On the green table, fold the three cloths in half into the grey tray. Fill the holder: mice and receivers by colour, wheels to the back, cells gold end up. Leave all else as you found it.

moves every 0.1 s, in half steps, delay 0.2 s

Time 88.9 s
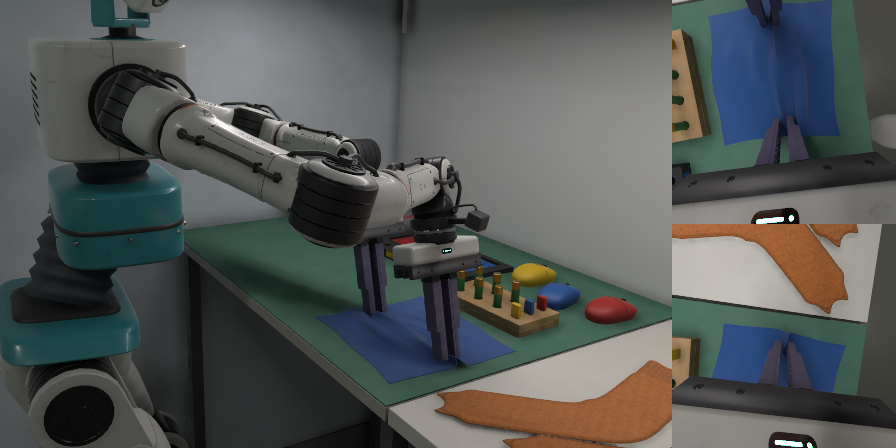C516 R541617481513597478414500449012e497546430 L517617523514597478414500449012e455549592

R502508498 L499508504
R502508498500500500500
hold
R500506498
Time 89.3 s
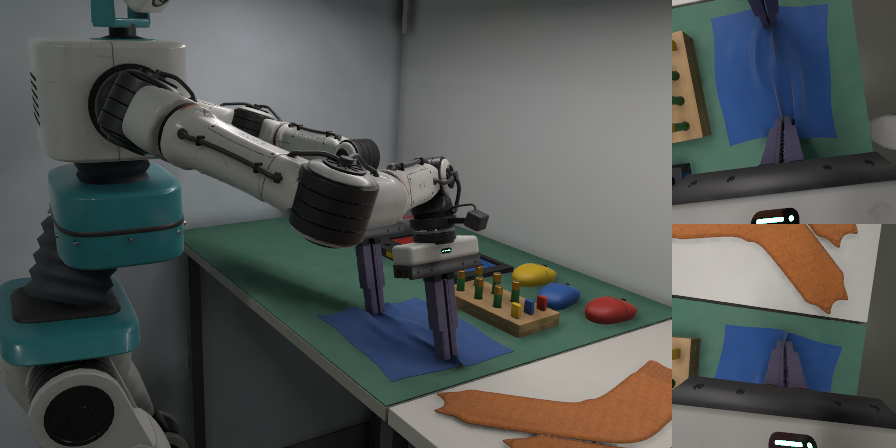C516 R541617481513597478414500449003e497546430 L517617522514596477414500449003e455550592

hold
L499510504
hold
R502508498 L499508504
hold
hold
R500506498
L499510504
hold
hold
hold
hold
L499508504
hold
R502508498
L499510504
R500506498
hold
hold
L499508504
hold
R502508498
hold
R500506498
hold
hold
hold
hold
hold
L499510504
hold
L499508504
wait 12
L499510504
hold
L499508504
hold
hold
R502500498 L499502504
R502492498 L499494504
R502480498 L499482504
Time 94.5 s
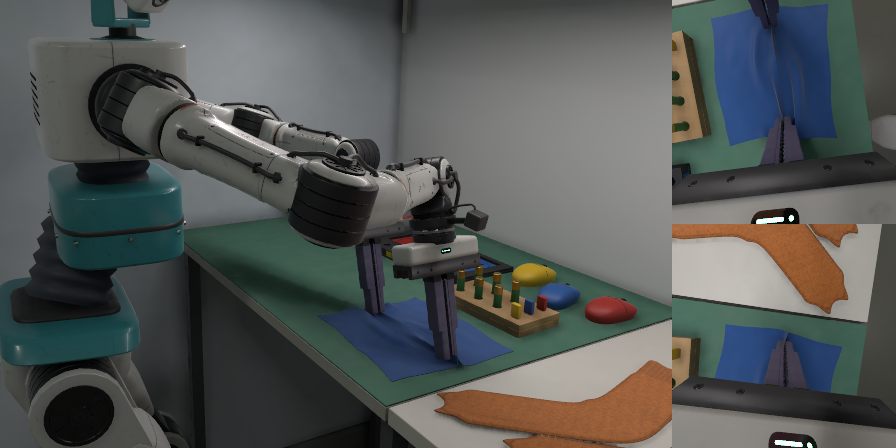C516 R541617481513597478414500449003e497546430 L517617522514596477414500449003e455550592

R500468498 L498470502502500502495
R500462500 L500464500
R500460500 L500460500
R502460500 L500460500
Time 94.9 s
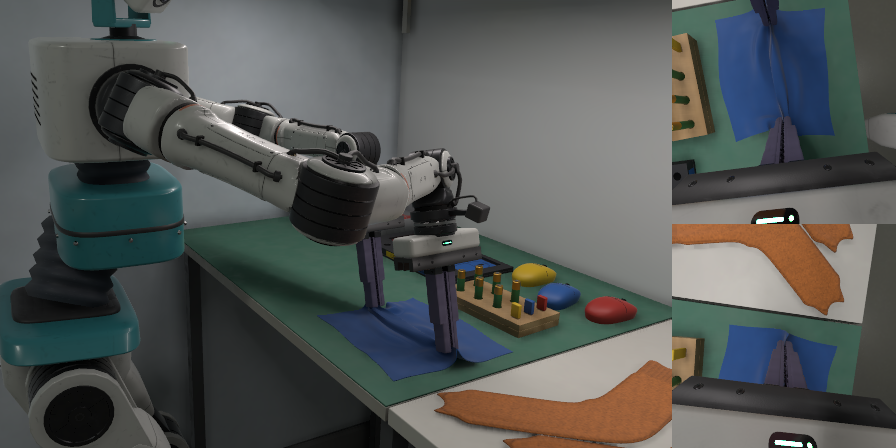C516 R541613481513597478414500449003e497544430 L516613523513597478414500449003e456548593

R500460500 L500458500
R500460500 L500460500
R502458498 L500458502
R500458498 L500458500
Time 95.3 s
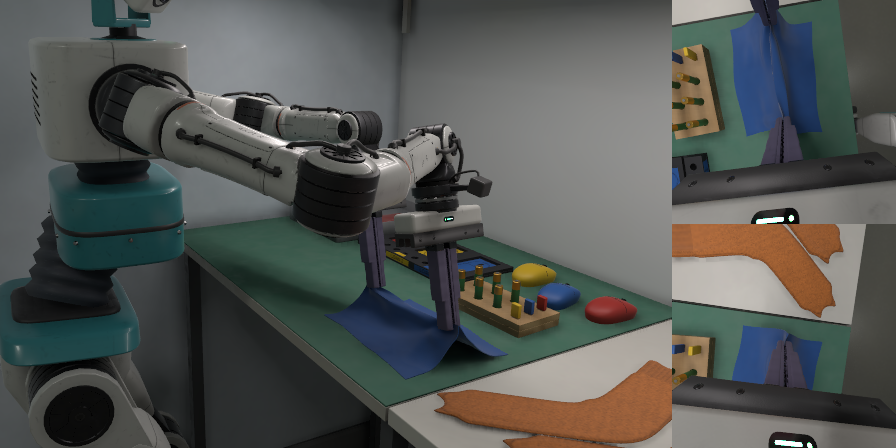C516 R541604481513597478414500449003e498542430 L517604523513597478414500449002e457544593

R500458500 L500460500
R500460500 L500460500
R500460500e505482503 L500460500e504472499
R500460500e507474505 L500458502
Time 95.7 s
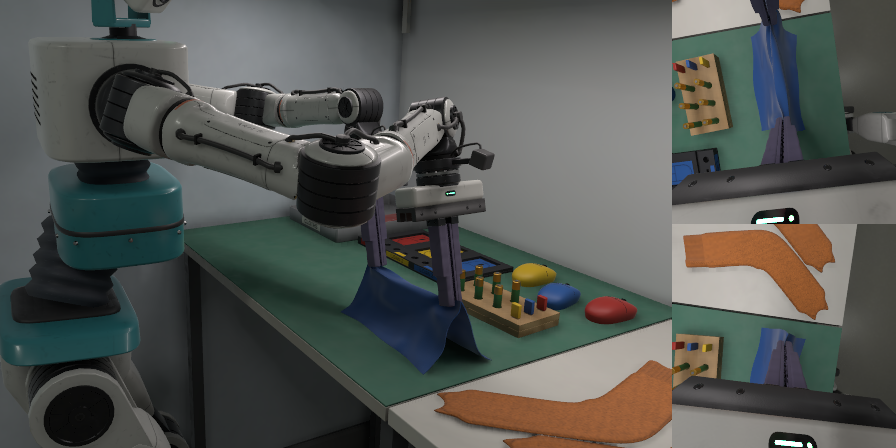C516 R541595481513597478414500449003e499539430 L517595523513597478414500449002e458539593

R500460500e504468499 L498460500
R500460498e505472503 L500460500500500502500
R500460498498498500500e505470503 L500460500
R500466500e505474505 L500466500
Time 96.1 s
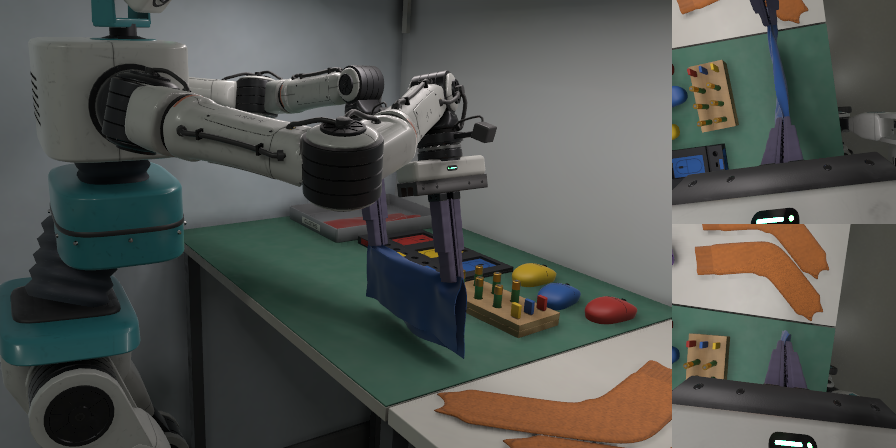C516 R541586481513597478414500449003e500534430 L517586523513597478414500449002e458534593

R502470500500500500500e502482502 L500472500
R500478500e502484502 L500478500
R500486498e502490502 L500484500
R500492500e502496502
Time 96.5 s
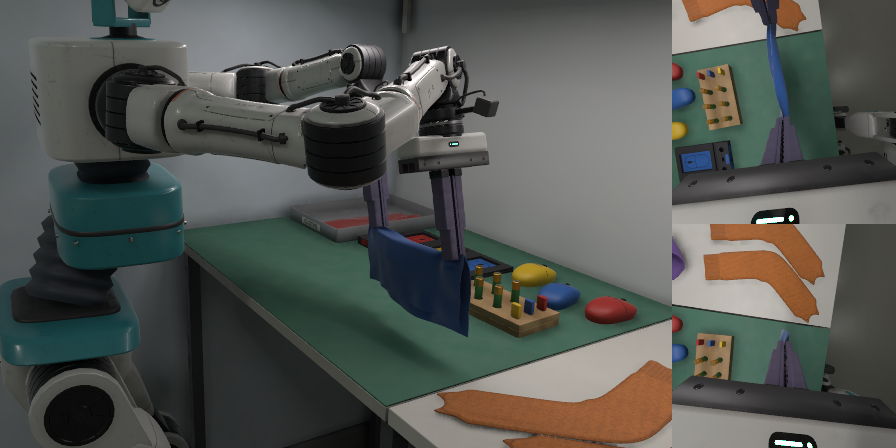C516 R541578481513597478414500448003e500529430 L517578523512597478414500449002e459529592

Re500498500
hold
hold
hold
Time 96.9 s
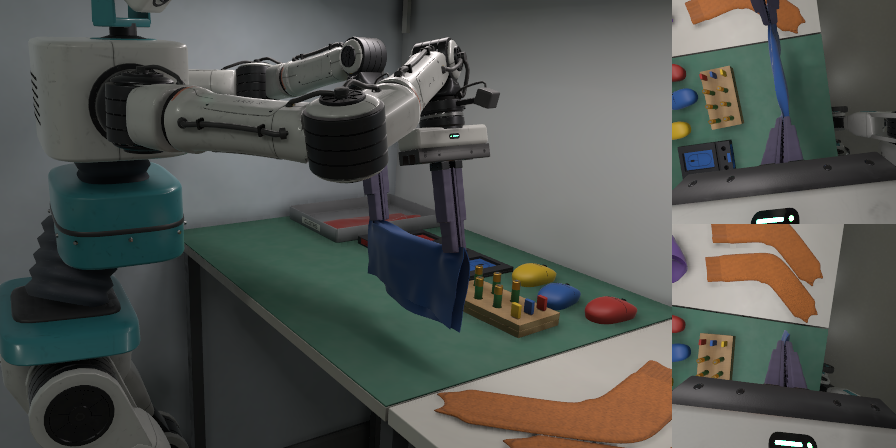C516 R541575481513597478414500449003e500527431 L517576523512597478414499449002e459528591

hold
hold
hold
hold
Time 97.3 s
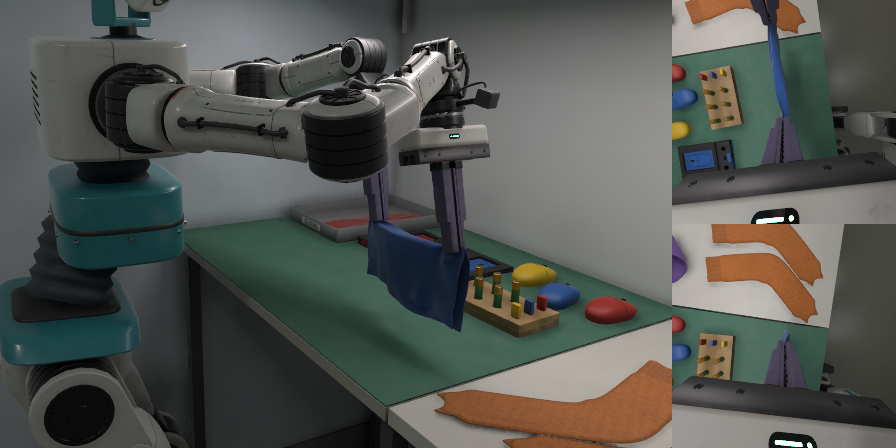C516 R541576481513597478414500449003e500527431 L517576523512597478414500449002e459528591

hold
hold
hold
hold
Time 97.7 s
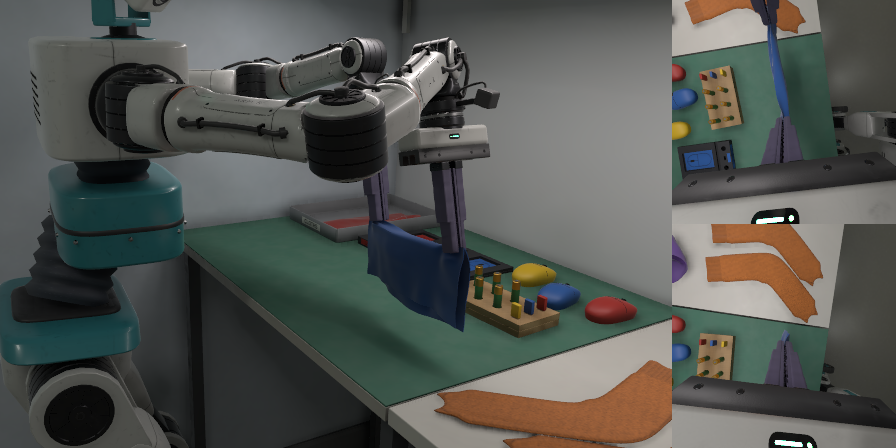C516 R541576481513597478414500449003e500527431 L517576523512597478414500449002e459528591

hold
hold
hold
hold
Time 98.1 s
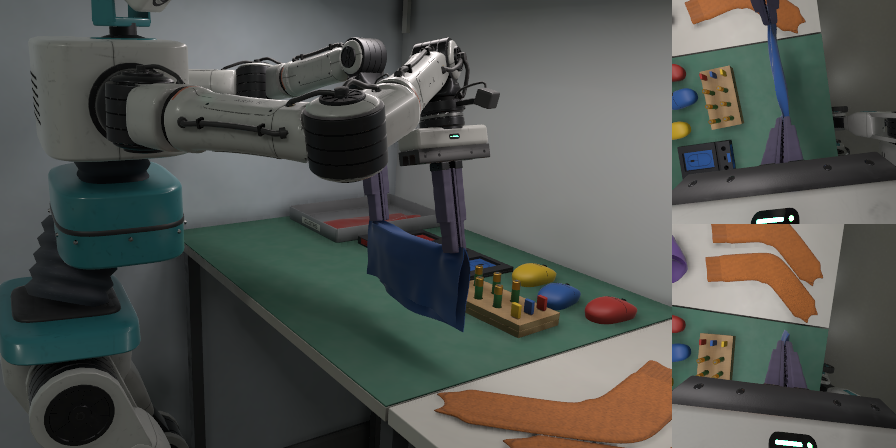C516 R541576481513597478414500449003e500527431 L517576523512597478414500449002e459528591

hold
hold
hold
hold
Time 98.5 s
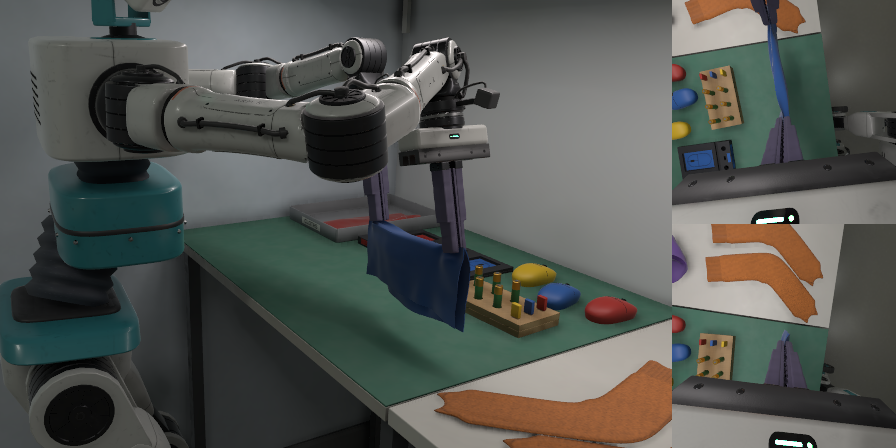C516 R541576481513597478414500449003e500527431 L517576523512597478414500449002e459528591

hold
R503494508502500498500 L499490506502500498500
R506486515503498494500e501486504 L498482512501498494500
R509476525505494491500e500476502 L499474520503494492500
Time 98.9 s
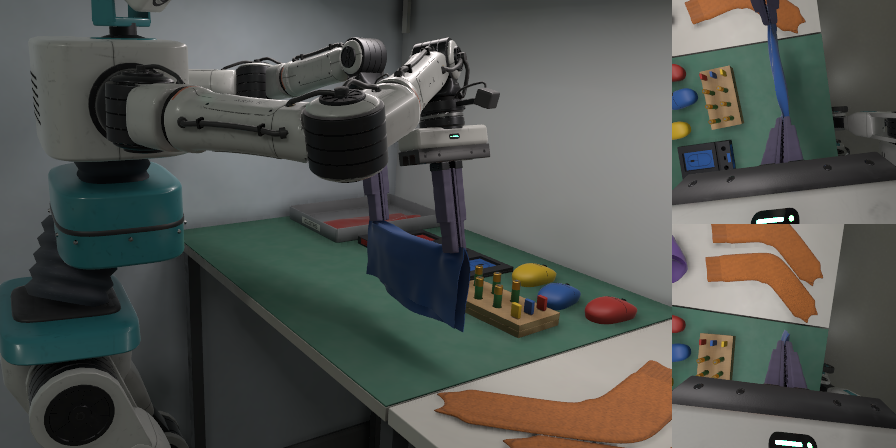C516 R541576481513597478414500449003e500527431 L517576523512597478414500449002e459528591

R513472535507490489500 L498472529507490491500
R517478548510486486500 L499478534509486489500
R522488558512482484500 L499488540510482486500
R526494561510480485500 L500494542511480488500
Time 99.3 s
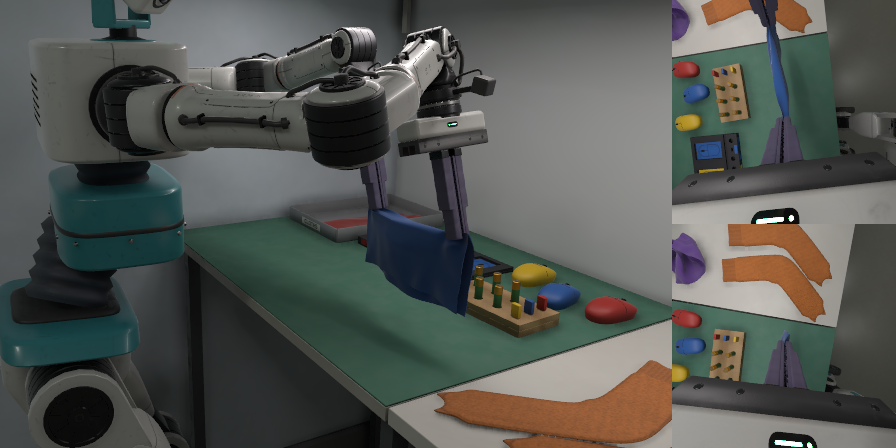C516 R543571487520596482417507445003e501524432 L516571527519596482417506445002e458526596

R527494563510480486500 L501496540511480490500
R528496561511480488500 L501496540511480490500
R528498561511480490500 L501498538511480490500
R524500561511480490500 L503500538511480492500
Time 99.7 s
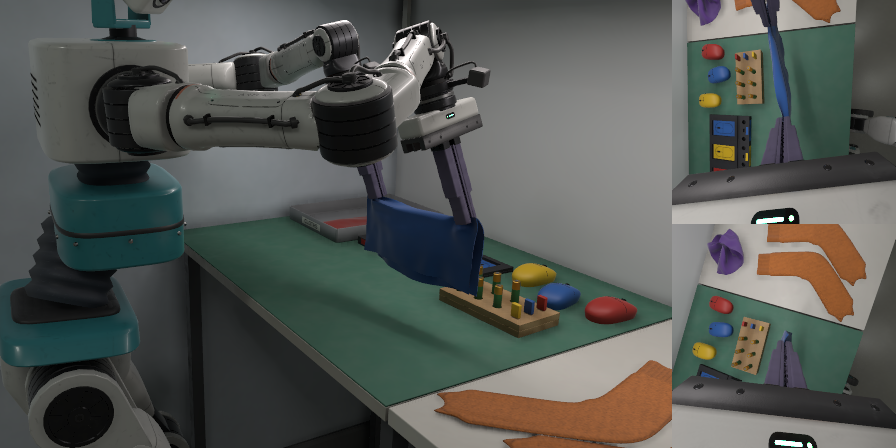C516 R549569500532594494427521435003e503524436 L517569536531595492427518435002e456523602

R524500561511480490500 L503498538511480492500
R524498561513480490500 L505498538511480492500e495484509
R525498563513482490500 L505500538511482492500
R523500564513484490500 L505500540511482492500
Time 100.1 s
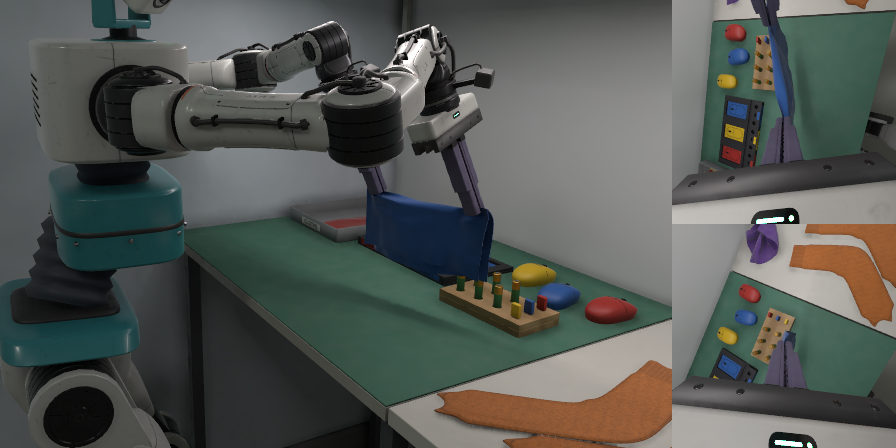C516 R554569512538592505438529427003e505525440 L517569543537593504438527427002e455522605

R521502564513482490500 L505500540511482492500
R522500562515482492500 L507500537513484494500
R522498562515484492500 L507500537513484494500
R520500562513484492500 L507500539511484494500
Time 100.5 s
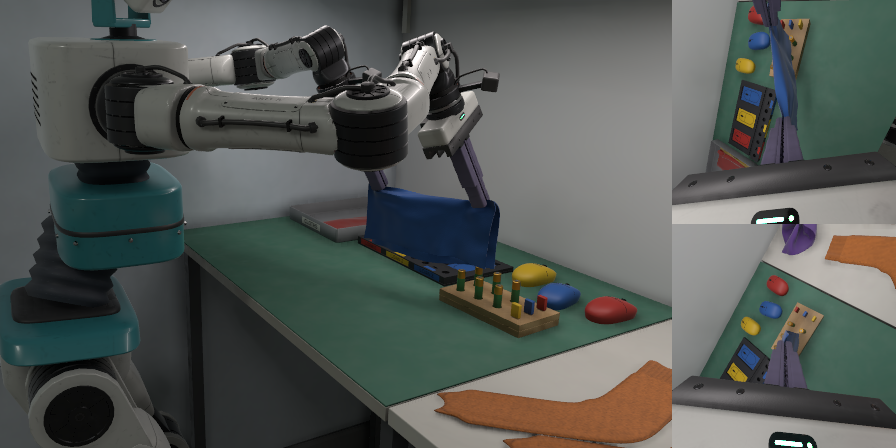C516 R560569528543588521453542422003e507527445 L519568553542589518452538421002e455519606

R519500564513484492500 L508500541511484494500
R521498564515484494500 L509500539513484494500
R519500564515484494500 L509500537514484496500
R519500562513486494500 L509500539514484496500
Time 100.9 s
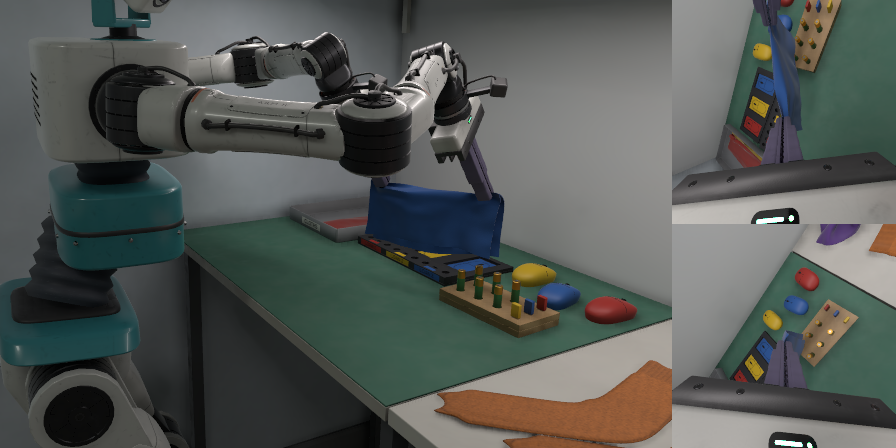C516 R565569542544583535465552422003e509530450 L521568562543585531464548420002e455518606

R517500562513486494500 L510500541514486496500
R517498564516486496500 L510500541512486496500
R515500563514486496500 L508500541512486496500
R515500563514486496500 L508500541512486496500
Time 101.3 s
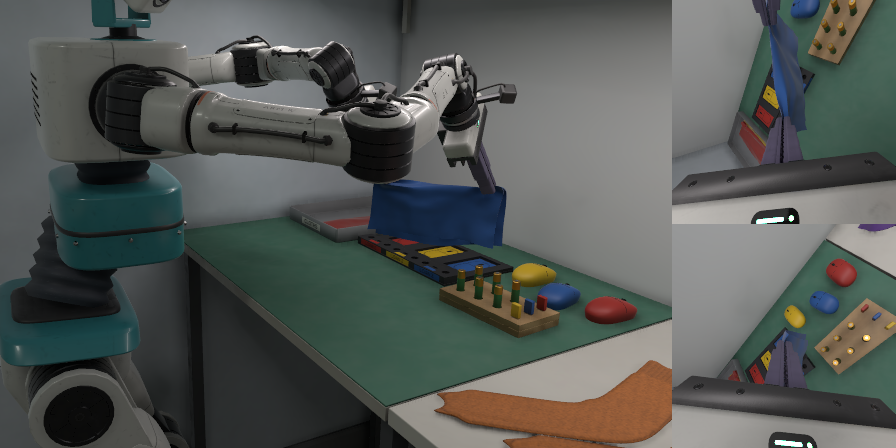C516 R569569556542577548476561424003e511533456 L523568571541580545475557422002e455518604

R513498565514488496500e503506536 L508500541512486498500
R513502563514488496500 L508502541512488498500
R511504563514488496500 L508504541512488498500
R509508563514488498500 L506508544512488498500
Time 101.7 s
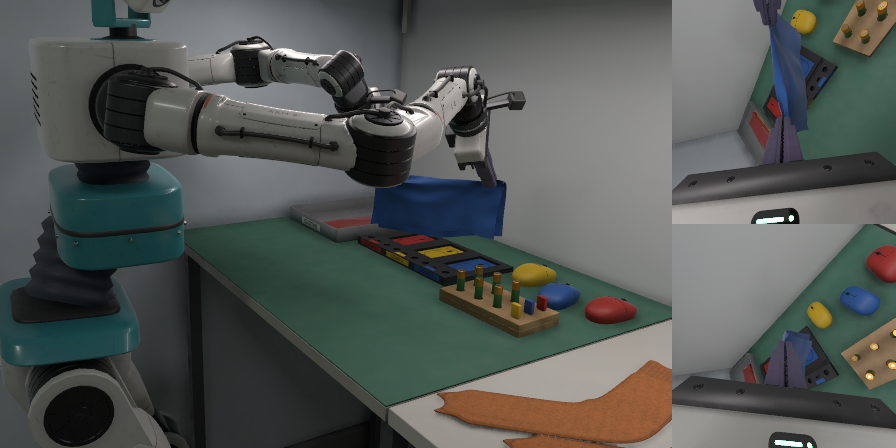C516 R573569570538570560485569429003e512536465 L525569580537574555485564425002e456518603

R508510561512490498500 L506510544512488498500e501500496
R508512561512490498500 L506512544512488498500
R508512561512490498500 L506512544510490499500
R508514559512490498500 L506516544510490499500
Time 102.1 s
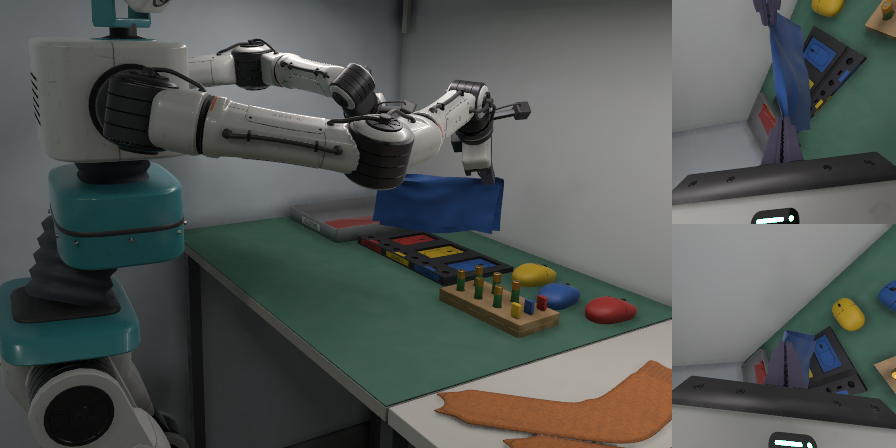C516 R575570584533563570493576435003e511539475 L527570590532568565492571430002e456518602

R506514558512490498500 L504514544510490499500
R505514552510492499500 L503514536508492501500
R504510544508494499500 L502512532508494501500
R502508532506496499500 L503508524506496499500
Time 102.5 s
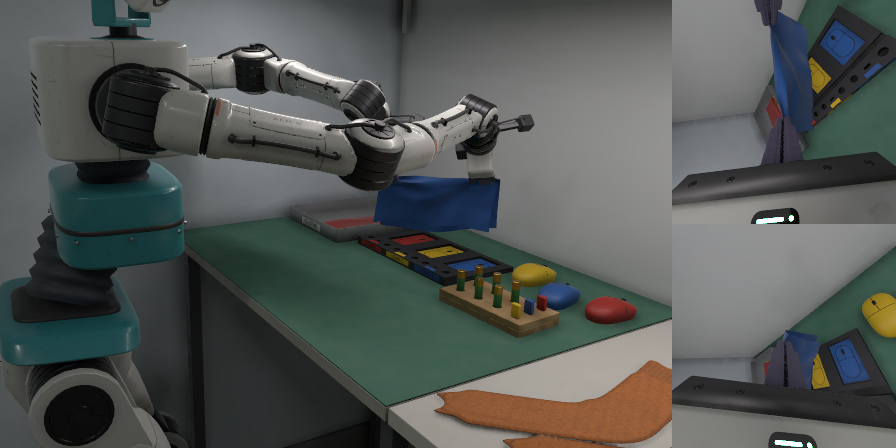C516 R576573596528557577498580441003e509542489 L528573598528564572498575434002e456521602

R503506522 L502506514504496499500
R501502510 L501502508
hold
hold
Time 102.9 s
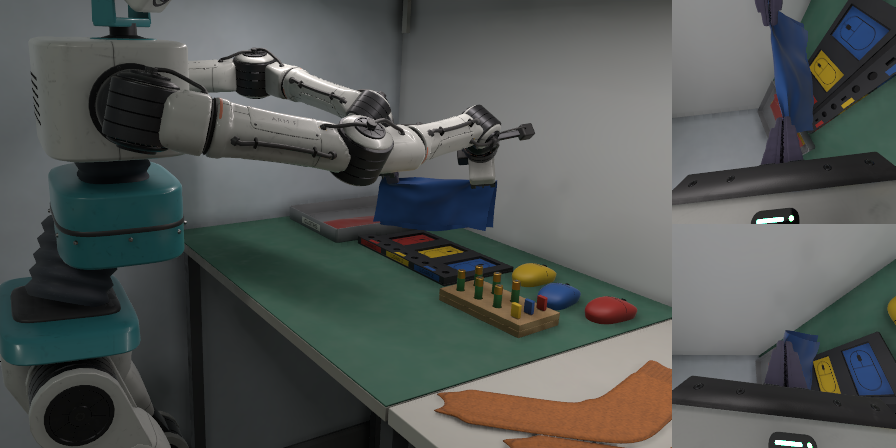C516 R577576605524553581501584445003e506542499 L529575605525560576501578438002e456523602

hold
R502500500502500500500
hold
R500500500500500500500
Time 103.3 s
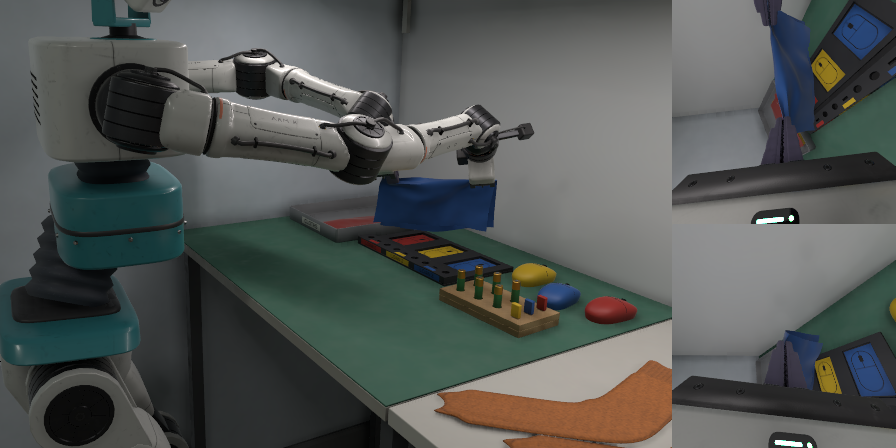C516 R577576606525553581501584445003e506542500 L529575605524559577501579439002e456523602

hold
B501500503
B504500512
B507500526
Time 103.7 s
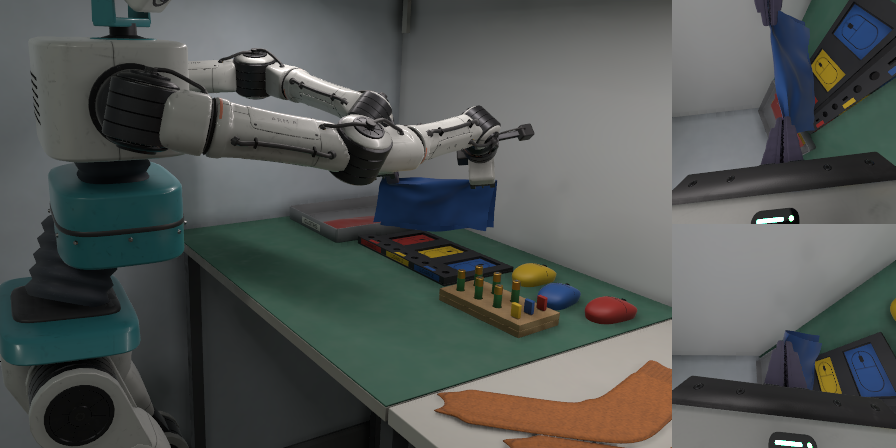C516 R577576606525553581501584446003e506543499 L529575605524559577501579439002e456523602

R501502504 L499502504 B511500540
B515501552
R499500504 L498502502 B518501561
L498502502 B519501567
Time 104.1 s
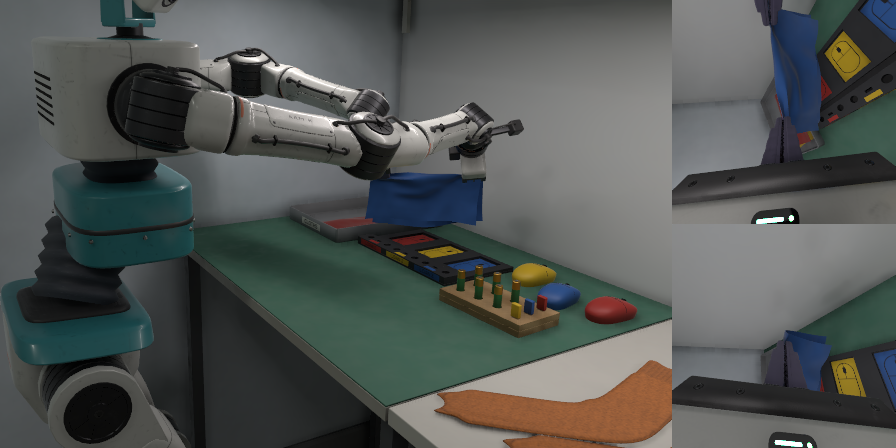C516 R572576624517552583506584446003e510543509 L524575619517559579507579439002e453523607

L498500502500498500500 B520501570
B520502570
R500500502 B519502567
B517501561
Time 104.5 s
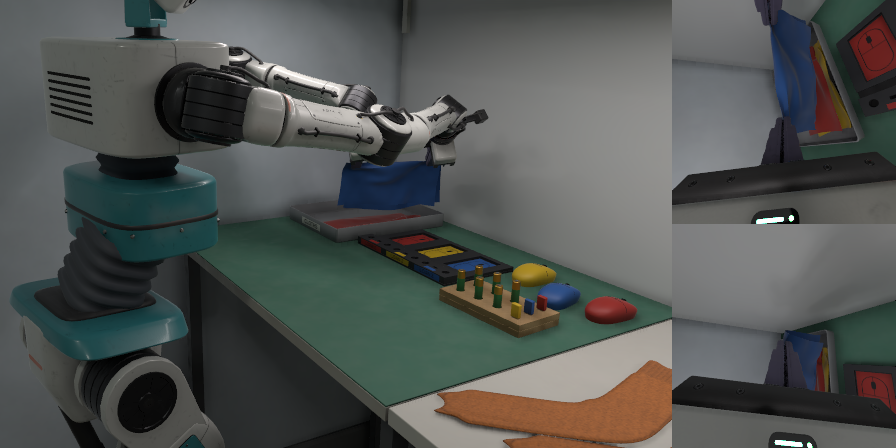C516 R553576664499553585517584448003e517542537 L507575648500559580520579442002e441523622

B515500552
R502498498 L501498496 B512500541
R504500497 B508500528
B503500513
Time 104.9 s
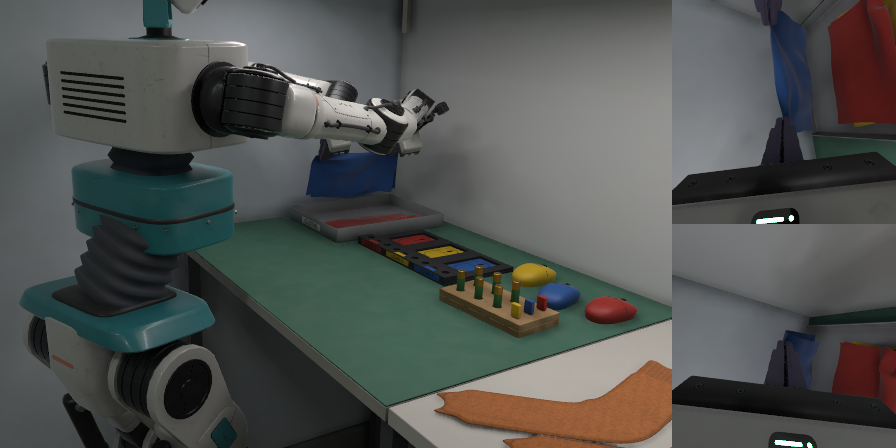C516 R532576693484553583526584452003e518542564 L489575670485560579530579446002e428523632

R503498495 L502498498
hold
hold
L500502500
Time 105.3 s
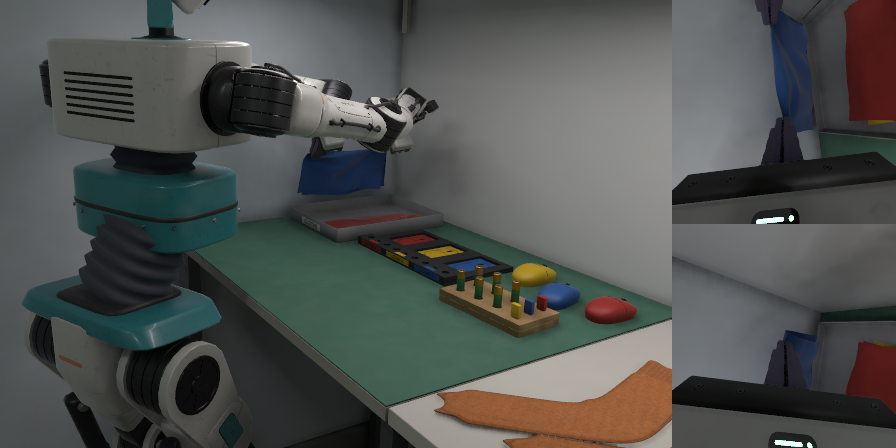C516 R527575698481553583528584453003e518542571 L485575673482559578532579447002e424523634

hold
hold
hold
hold
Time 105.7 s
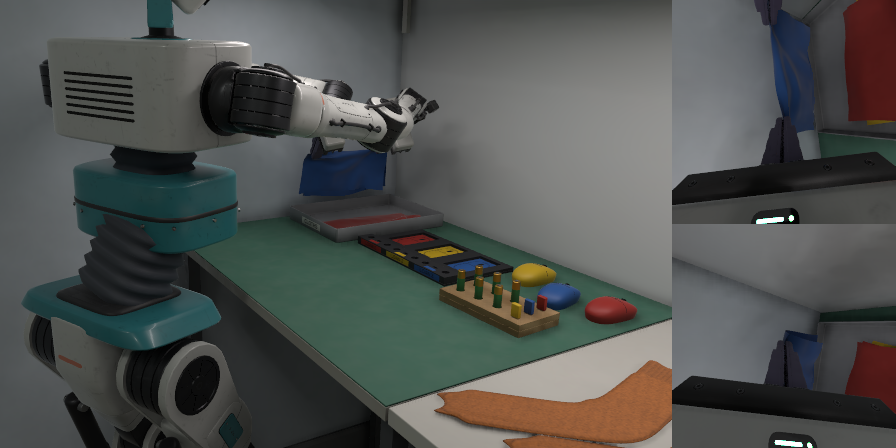C516 R527576698481553583528584453003e518543570 L486575673482559578532579447002e425523634

hold
hold
hold
hold
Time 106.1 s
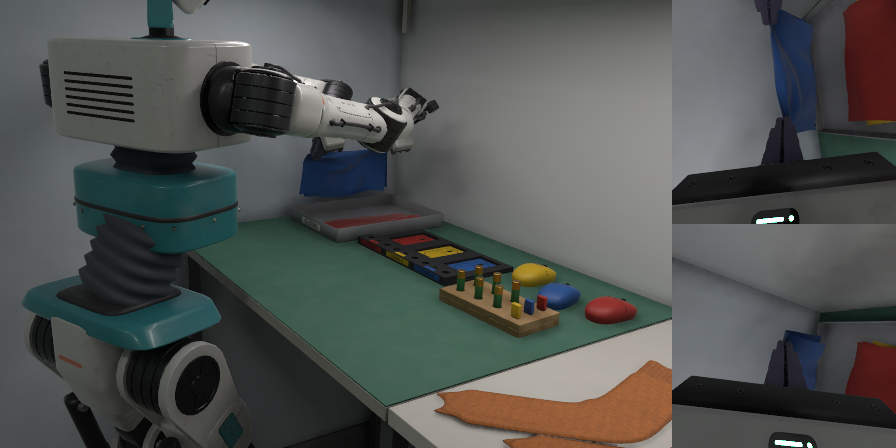C516 R527576698481553583528584453003e518543570 L486575673482559578532579447002e425523634

hold
hold
hold
hold
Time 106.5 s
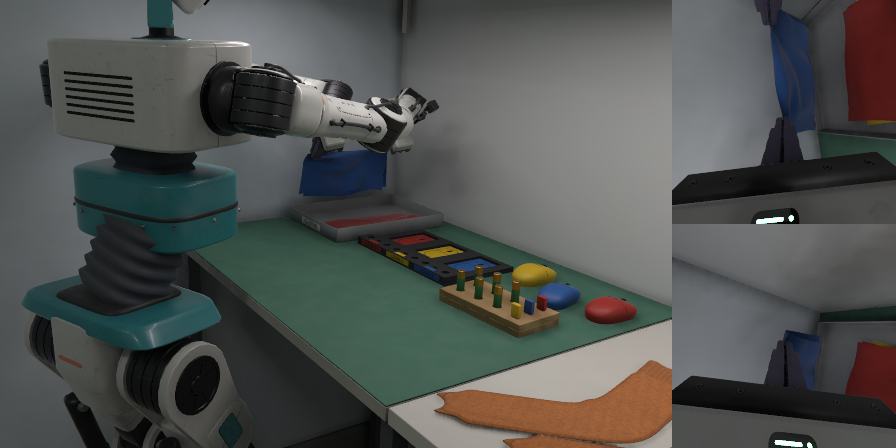C516 R527576698481553583528584453003e518543570 L486575673482559578532579447002e425523634

hold
hold
hold
hold
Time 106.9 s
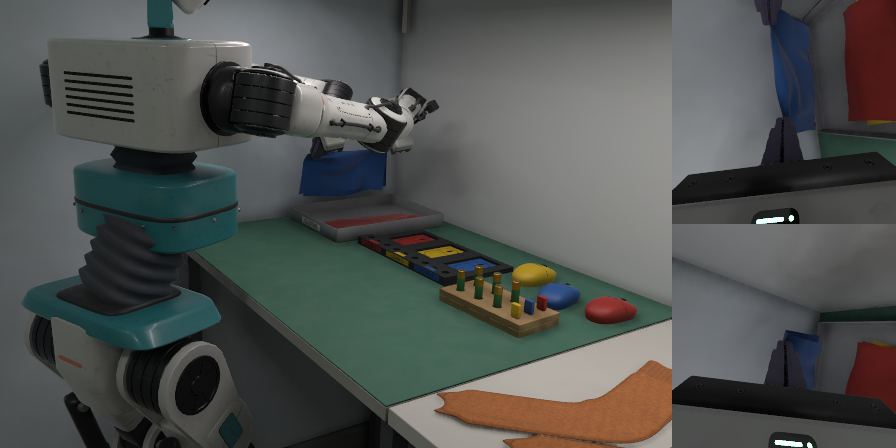C516 R527576698481553583528584453003e518543570 L486575673482559578532579447002e425523634

hold
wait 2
R498504502 L498504502
R497506505502500502500 L497508505502502502500
R495512505505500503500 L495512505504502501500
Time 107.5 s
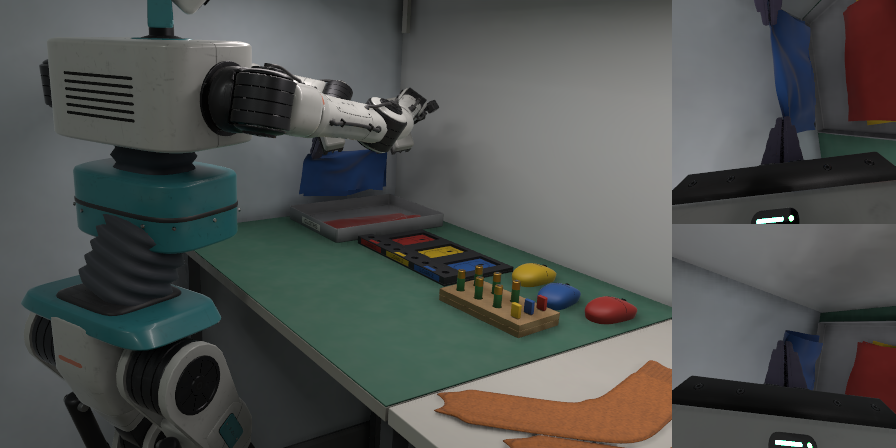C516 R527576698481553583528584453003e518543570 L486575673482559578532579447002e425523634

R497516505504500501500 L495516505504500501500
R497520505504500501500 L497520505504500501500
R497522505 L497522505504500501500
R497524505502500502500 L498524502502500502500
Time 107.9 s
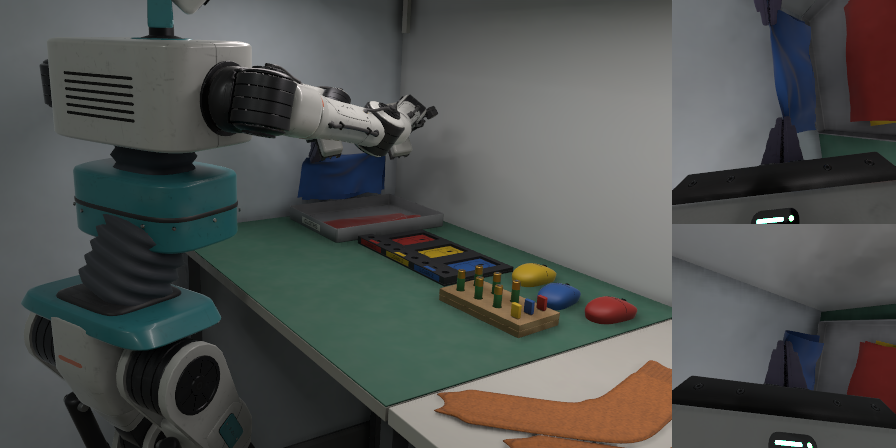C516 R526578699480550584527585456003e517545571 L485579675482557580530581449002e424525635

R498526502502500502500 L500524500
R502526498 L500524498
R503524495 L501524496
R505522491 L505522491
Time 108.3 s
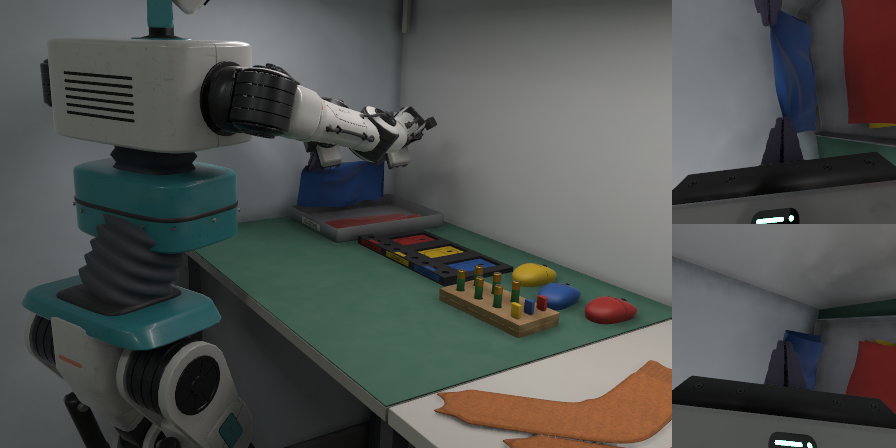C516 R526584700479548585526587457003e515547572 L484584675482556581530582450002e425528634

R506520487498500498500 L508520487498500498500
R512516484495500497500 L510516483
R514514482495500497500 L511514480495500497500
R513514480495500497500 L513514480494500497500
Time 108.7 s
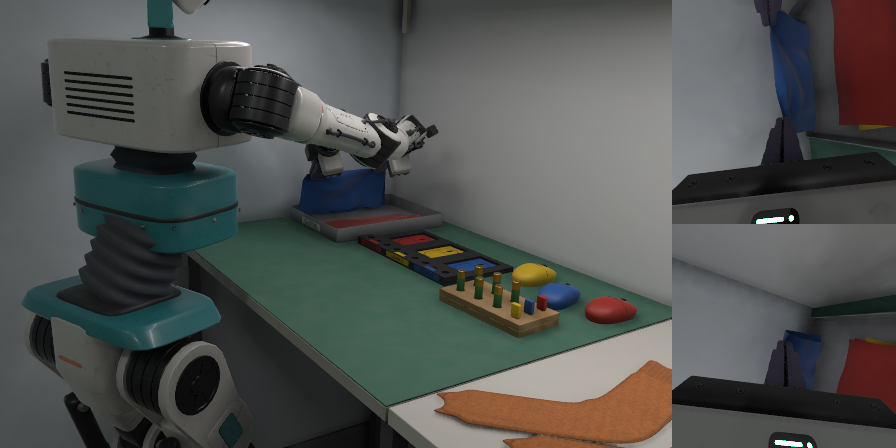C516 R527588698480549585526586457003e515550570 L485588673482556581530581450002e426531633

R513514478494500497500 L511514480494500497500
R511512478494500497500 L511512478494500497500
R511514480494500497500 L513512478494500497500
R511514480494500497500 L513514480493500495500
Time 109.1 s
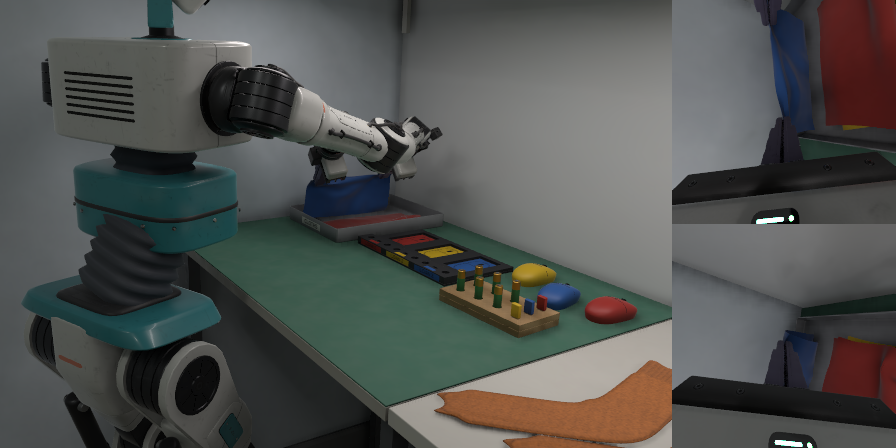C516 R530592693481554582528583452003e519552566 L488592668484560578532578446002e428533631

R513514480493500495500 L511514480493500495500
R511514480493500495500 L509514481494500497500
R512516482494500497500 L512516482495500497500
R512518482495500497500 L512518482495500497500e507502491
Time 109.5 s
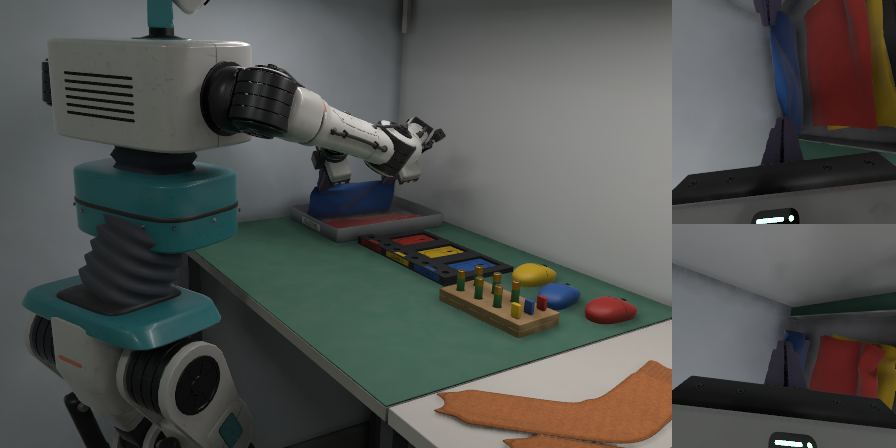C516 R532594689483557580530580449003e522552563 L491594664486564575534575443002e429534629

R510518483495500497500 L512518482493500495500
R510518483495500497500 L510516483493500495500
R510518485495500497500 L510518483494500497500
R510518485494500499500 L510520485494500497500
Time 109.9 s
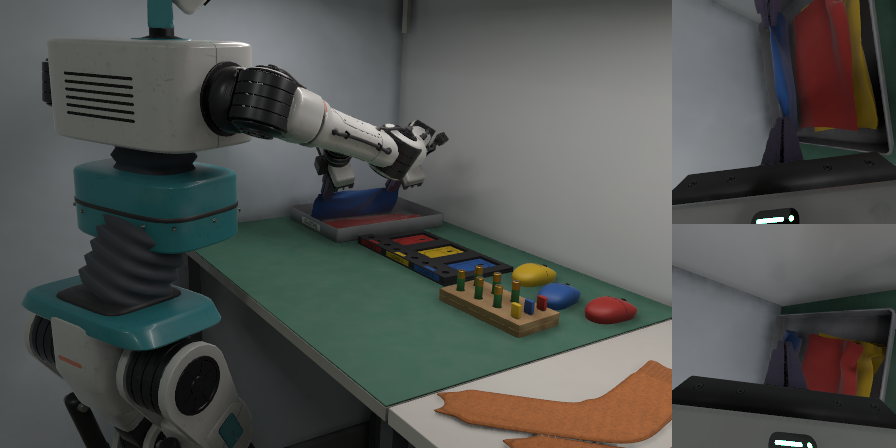C516 R535599684485562577533577445003e524553560 L493598660488568572536571439002e430535627

R512518484494500499500e507494493 L510520485494500497500
R512518484495500497500 L510518483493500495500
R510516483495500495500 L510518483493500495500
R510518483494500497500 L510518483494500497500
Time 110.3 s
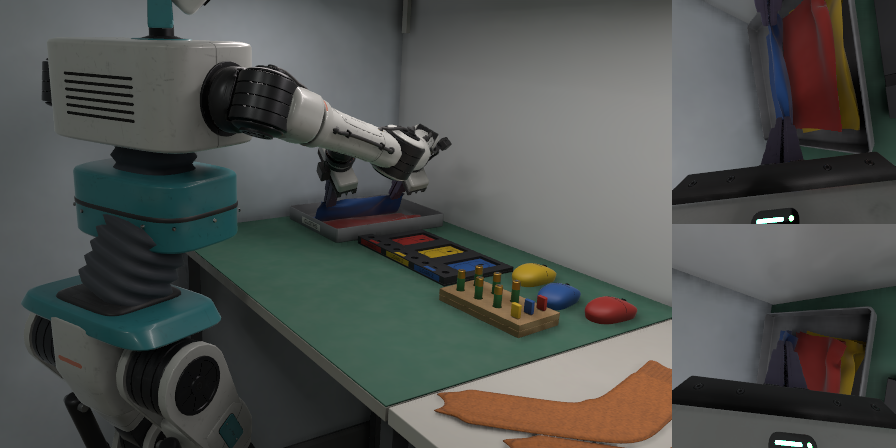C516 R537603681486565575534574442003e526554559 L496603656489572569538567436002e431538626

R512520484494500497500 L512518482494500497500
R510520485495500497500 L510520483493500495500
R508518485495500497500 L508520485493500495500
R508516485495500497500 L508516487494500497500
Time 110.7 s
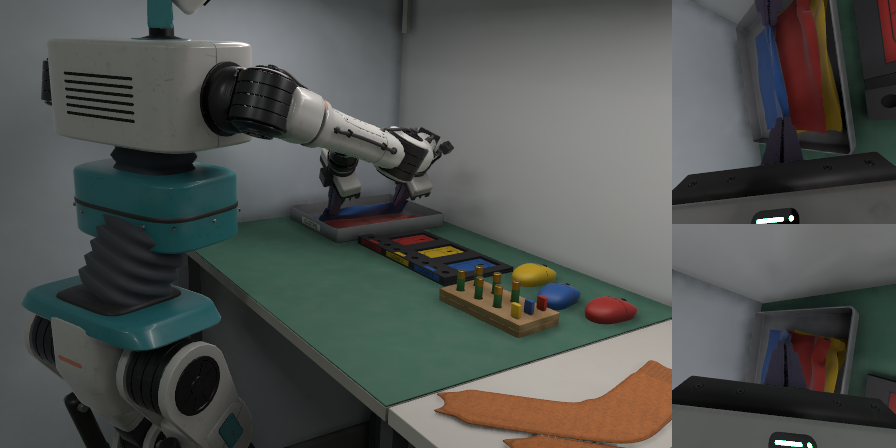C516 R540607677488569572536570439003e527554557 L498607652492576565540562433002e432540624

R508514487495500497500 L509512489494500497500
R507512491496500499500 L507510491
R503508495 L503508494498500498500
L501504496
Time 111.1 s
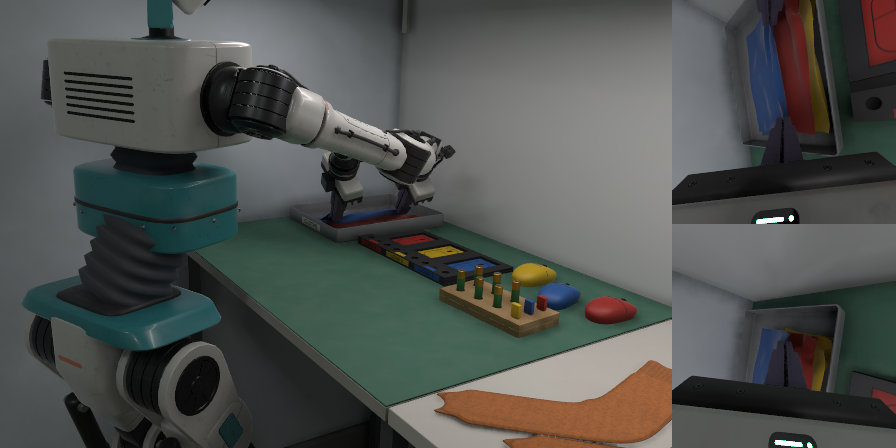C516 R541610674489571569538568437003e528555555 L500610649494579561542558430002e432541624

hold
hold
R502500500500500500517 L500500500500500500518
hold
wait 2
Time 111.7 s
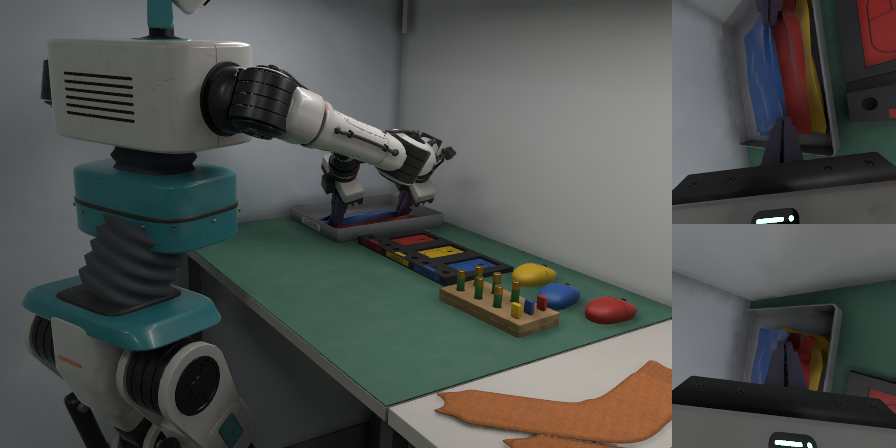C516 R542611673489572569538567436003e528555555 L500611649494579561542557430002e432542623

hold
R498500500
hold
R501498496 L502498498
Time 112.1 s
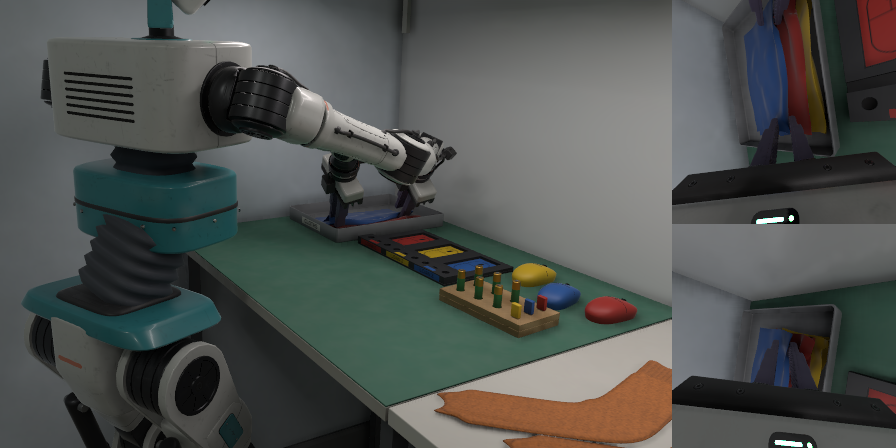C516 R542611673489571569538567436020e528555555 L500611649494579561542557430020e432542623

R503496494498500498503 L503496494
R503492492495500497500 L503492490496498499503
R503486490493500495504 L504486487494498497507
R506482481489500493500 L504480483491500493500
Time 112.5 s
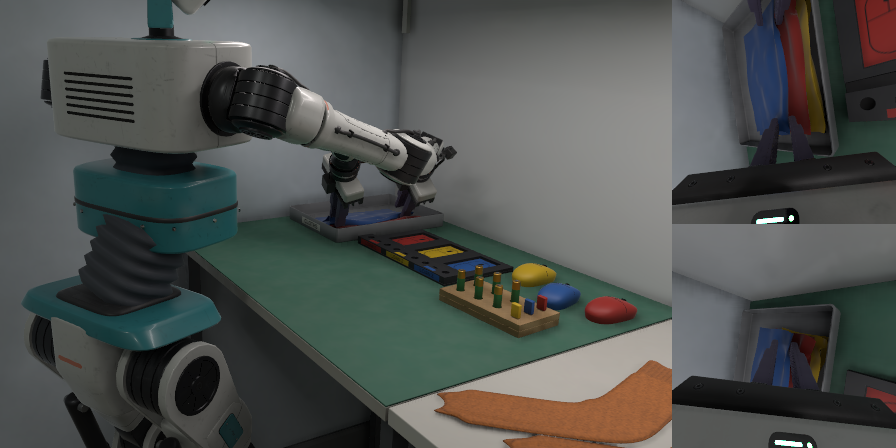C516 R542611673490572569538567436023e529555554 L500611648494579561542557430020e432542623

R509476475485500492506 L505476475487500492510
R510470466483500490500 L506470469485500492500
R511466462482500488505 L507466465485500492504e490476515
R513464460483500490500 L507466463487502492500
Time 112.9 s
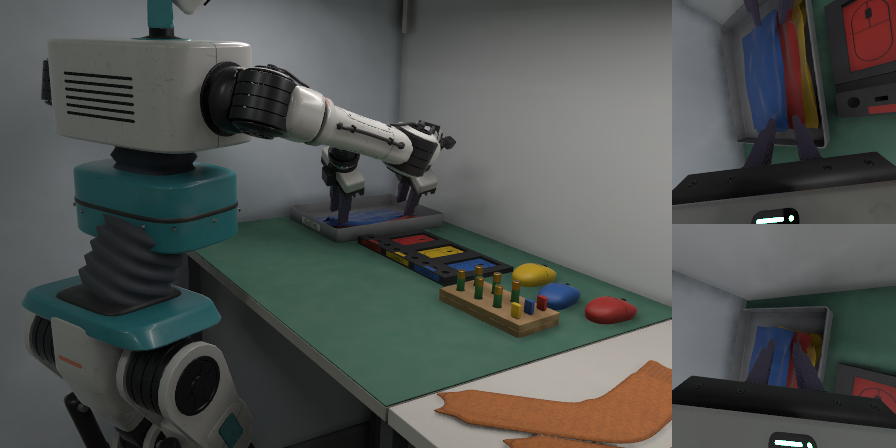C516 R543607669493578562541559431033e531550553 L501607644497584555545550426031e431540626

R511466460483498492504 L507466465487502492500
R513466460483498492500 L505468465487504494500
R513466460483500492505 L506466467489504495504
R512466458485498494500 L504466467491506495500
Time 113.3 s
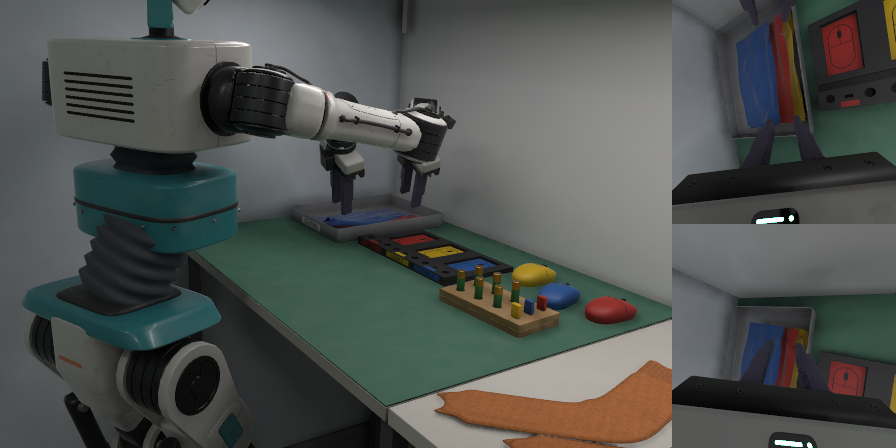C516 R545600661499585553545548425042e535544551 L502600637503588547546540421035e429536629

R510468458487498496500 L504468467491506495500
R509472464490500497500e511476488 L504472473494506497500
R508478473492500497503e509474491 L503478477496506499500
R507484479494498499500e505486495 L502484484496504499500
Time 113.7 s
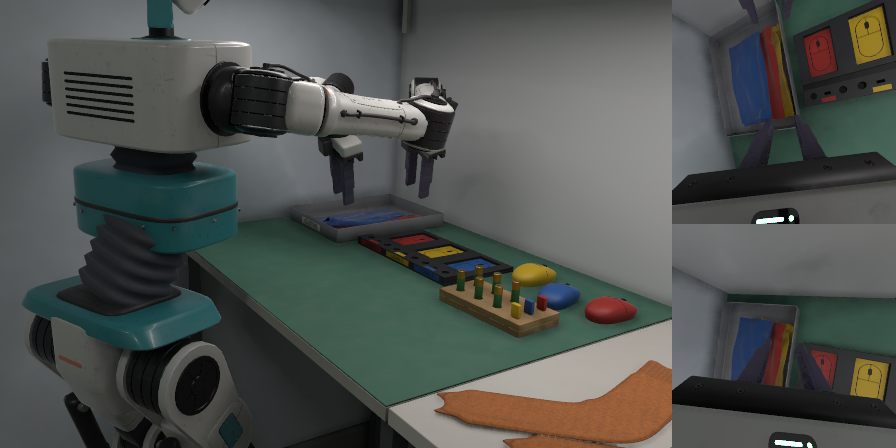C516 R548591651503591542548535420047e538538548 L503591628509592538544531416039e428533631

R504490485496498501500e503494495 L501488490
R503496492496500501500
hold
R498500500500500500500
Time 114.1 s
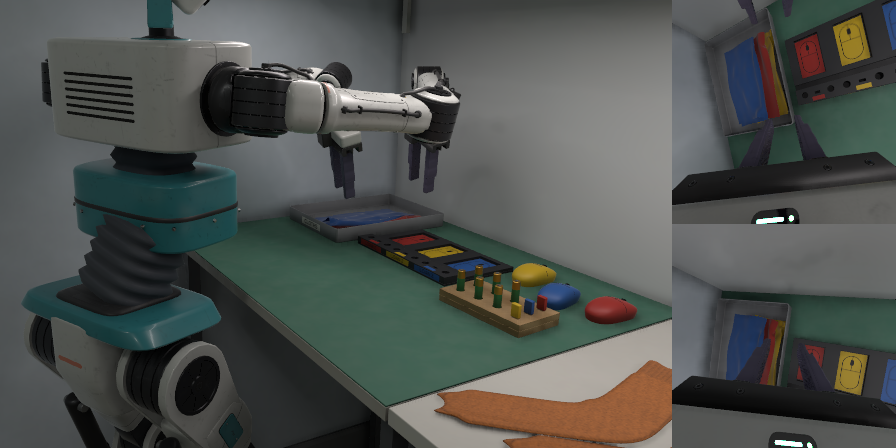C516 R549587646504593538549531419050e539534546 L504587624511593535542528414039e428532631

hold
hold
R509500489498500500503 L499498490498504500500
R519500473496500501505 L497494480498508498500
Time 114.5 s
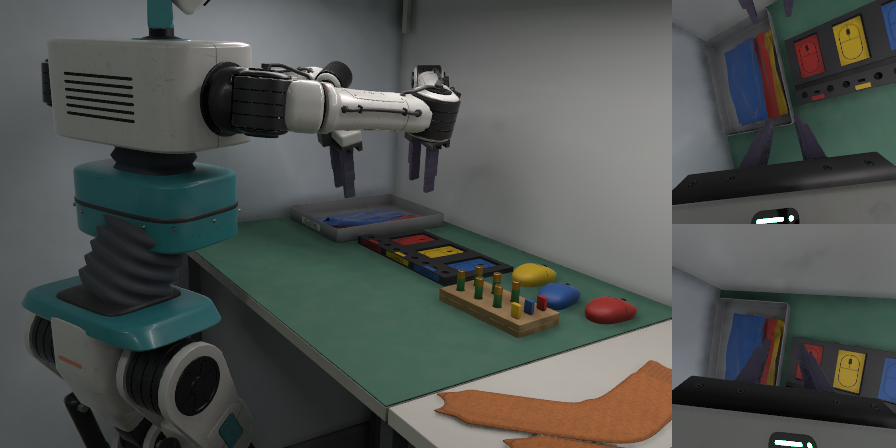C516 R549587645504593537549530418050e539534546 L504587624511593535542528414039e428532631

R527500458494498501500 L494488473495512497500
R533500447490498501510 L491486467494514497500
R540500436488498500500 L490486459494518499500
R547500429488498500504 L489484451494520499500
